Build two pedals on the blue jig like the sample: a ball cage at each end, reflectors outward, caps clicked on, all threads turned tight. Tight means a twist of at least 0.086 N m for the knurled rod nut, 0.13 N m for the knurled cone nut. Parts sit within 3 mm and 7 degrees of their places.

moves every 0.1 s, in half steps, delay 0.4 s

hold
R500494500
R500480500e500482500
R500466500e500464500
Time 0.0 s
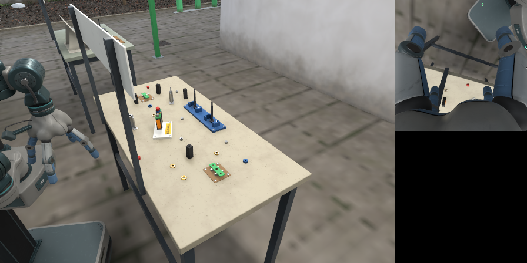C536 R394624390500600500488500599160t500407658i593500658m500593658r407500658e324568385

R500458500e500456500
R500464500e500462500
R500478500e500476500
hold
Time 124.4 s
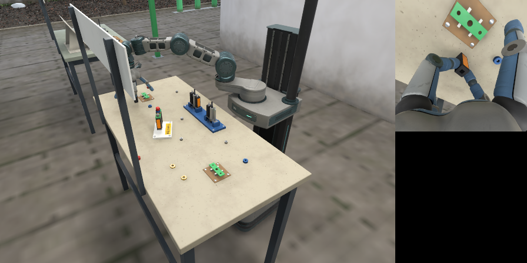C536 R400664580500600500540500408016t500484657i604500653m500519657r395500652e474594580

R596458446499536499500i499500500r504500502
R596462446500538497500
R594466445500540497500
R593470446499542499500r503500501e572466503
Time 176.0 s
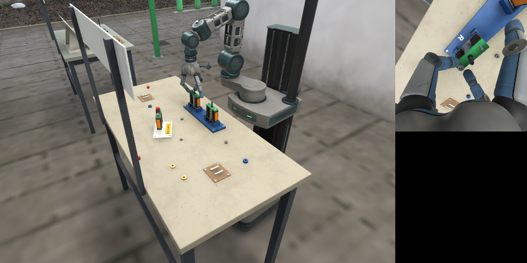C536 R485653562500600500419500441020t500481657i609500649m500520658r391500649e544559593

R501500499501472501500
hold
hold
Rt500503500m500496500
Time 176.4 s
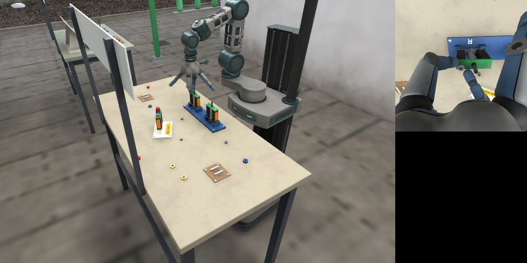C536 R485653562500600499484499401020t500480657i622500640m500520658r378500640e544559593

Rt500505500m500495500
R500500500500502500500m500495500
R500500500500510500500t500505500m500494500
R500500500500544500500t500499500m500494500
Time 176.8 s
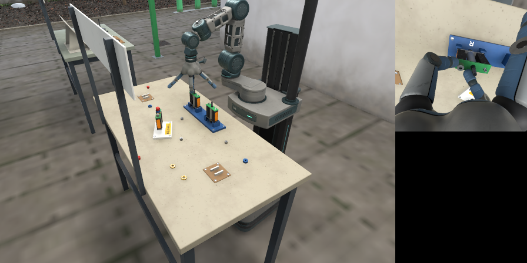C536 R485653562499600500496500400020t500480657i624500638m500520658r376500639e544559594

R500500500500582500500t500502499m500496498
R500500500499600499500t500506497i497500503m500492495r502500502e494498503
R500500500499604499500t500510495i493500506m500489492r506500505
R501500501500604500500r507500506
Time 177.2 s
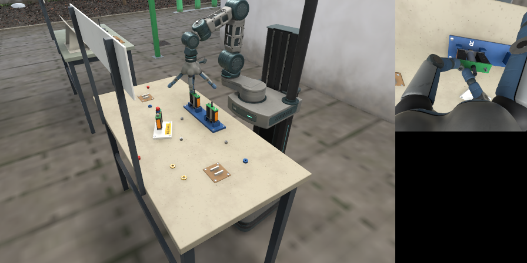C536 R485653562499600500489500401011t500485658i624500638m500515658r376500639e544559594

R499498499500604500500i493500505m500487494r507500506
R497498500500604500500i493500505m500487494r507500505
R499498501500604500500i493500505r507500505
R500500500500604500500i493500505r507500505
